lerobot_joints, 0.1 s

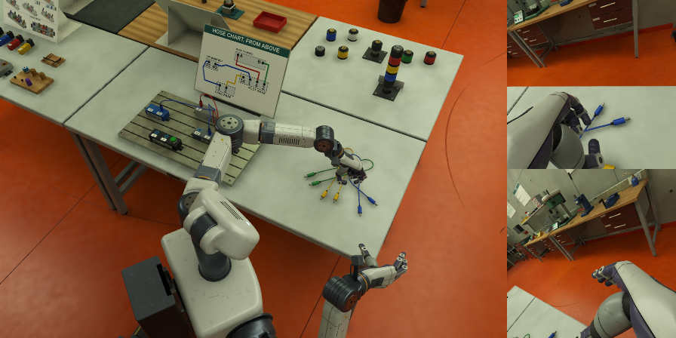R joints 22 9 -21 140 0 -88 95, 520 -82 235, 59 71 -38, 76 -65 -5, 96, tips 15 -12 123, 21 106 124, 4 106 125, -13 107 122, -28 104 102. L joints 85 54 -90 85 94 -48 14, 639 241 100, -12 -23 -97, -94 35 3, 12, tips 17 -28 107, 17 -66 108, 7 -43 74, -10 -40 66, -22 -39 60. Torso joints 630. Base. Camera -35 -487 1400, 24 57 -78, 90 -42 -4
{"right_j1.pos": 21.5, "right_j2.pos": 9.2, "right_j3.pos": -21.1, "right_j4.pos": 140.2, "right_j5.pos": 0.0, "right_j6.pos": -88.3, "right_j7.pos": 95.3, "right_grip.pos": 100, "right_thumb_x.pos": 14.9, "right_thumb_y.pos": -12.0, "right_thumb_z.pos": 123.1, "right_index_x.pos": 21.1, "right_index_y.pos": 105.6, "right_index_z.pos": 124.2, "right_middle_x.pos": 3.9, "right_middle_y.pos": 106.3, "right_middle_z.pos": 125.3, "right_ring_x.pos": -12.5, "right_ring_y.pos": 106.7, "right_ring_z.pos": 121.6, "right_little_x.pos": -28.1, "right_little_y.pos": 104.4, "right_little_z.pos": 102.2, "left_j1.pos": 85.1, "left_j2.pos": 53.7, "left_j3.pos": -90.0, "left_j4.pos": 85.3, "left_j5.pos": 94.1, "left_j6.pos": -48.4, "left_j7.pos": 14.1, "left_grip.pos": 12, "left_thumb_x.pos": 16.9, "left_thumb_y.pos": -27.8, "left_thumb_z.pos": 106.5, "left_index_x.pos": 17.5, "left_index_y.pos": -66.3, "left_index_z.pos": 107.7, "left_middle_x.pos": 6.6, "left_middle_y.pos": -43.2, "left_middle_z.pos": 74.1, "left_ring_x.pos": -9.7, "left_ring_y.pos": -40.0, "left_ring_z.pos": 66.0, "left_little_x.pos": -21.5, "left_little_y.pos": -39.3, "left_little_z.pos": 59.7, "t1.pos": 630.5, "forward.pos": 0.0, "left.pos": 0.0, "turn_left.pos": 0.0}

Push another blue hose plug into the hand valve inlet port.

{"right_j1.pos": 21.5, "right_j2.pos": 9.2, "right_j3.pos": -21.1, "right_j4.pos": 140.2, "right_j5.pos": 0.0, "right_j6.pos": -88.2, "right_j7.pos": 95.3, "right_grip.pos": 100, "right_thumb_x.pos": 14.9, "right_thumb_y.pos": -12.0, "right_thumb_z.pos": 123.1, "right_index_x.pos": 21.1, "right_index_y.pos": 105.6, "right_index_z.pos": 124.2, "right_middle_x.pos": 3.9, "right_middle_y.pos": 106.3, "right_middle_z.pos": 125.3, "right_ring_x.pos": -12.6, "right_ring_y.pos": 106.7, "right_ring_z.pos": 121.6, "right_little_x.pos": -28.2, "right_little_y.pos": 104.3, "right_little_z.pos": 102.2, "left_j1.pos": 78.7, "left_j2.pos": 49.1, "left_j3.pos": -85.4, "left_j4.pos": 76.0, "left_j5.pos": 106.0, "left_j6.pos": -46.6, "left_j7.pos": 3.6, "left_grip.pos": 12, "left_thumb_x.pos": 16.9, "left_thumb_y.pos": -27.7, "left_thumb_z.pos": 106.5, "left_index_x.pos": 17.5, "left_index_y.pos": -66.2, "left_index_z.pos": 107.7, "left_middle_x.pos": 6.6, "left_middle_y.pos": -43.2, "left_middle_z.pos": 74.2, "left_ring_x.pos": -9.8, "left_ring_y.pos": -40.2, "left_ring_z.pos": 65.2, "left_little_x.pos": -21.3, "left_little_y.pos": -39.3, "left_little_z.pos": 59.8, "t1.pos": 630.5, "forward.pos": 0.0, "left.pos": 0.1, "turn_left.pos": 0.0}
